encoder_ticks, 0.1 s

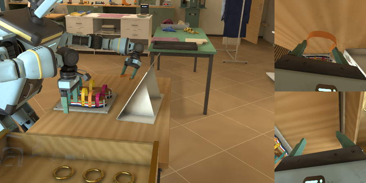R joints 123 75 -91 125 -85 93 -129, 398 -345 165, 0 0 -100, 0 -100 0, 101. L joints 95 54 -71 55 107 -103 57, 510 436 57, -32 -46 -83, 81 -58 0, 86. Torso joints 407. Base. Camera 803 -1374 636, -11 93 -35, 99 13 2
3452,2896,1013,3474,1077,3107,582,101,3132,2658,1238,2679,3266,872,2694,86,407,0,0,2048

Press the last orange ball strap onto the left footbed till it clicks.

3452,2897,1013,3475,1077,3108,583,101,3118,2706,1252,2767,3253,923,2692,73,407,0,0,2048
